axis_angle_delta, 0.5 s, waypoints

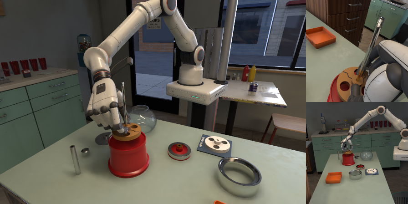R 701 109 143, -21 33 -92, 77 63 5, 9, tips 24 44 154, 25 86 157, 10 62 92, -14 58 82, -30 58 75. Base. Camera 1019 505 450, -70 -61 -38, -65 76 -1

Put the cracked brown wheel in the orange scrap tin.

position: 0.0 0.0 9.5; rotation: -0.22 0.70 0.68 0.2; gripper: 0.0; thumb: 0.2 1.0 -0.4; index: 0.2 -1.0 -0.5; middle: 0.0 0.2 -0.2; ring: 0.0 0.2 -0.3; little: 0.0 0.1 -0.2
base: 0.0 0.0 0.0
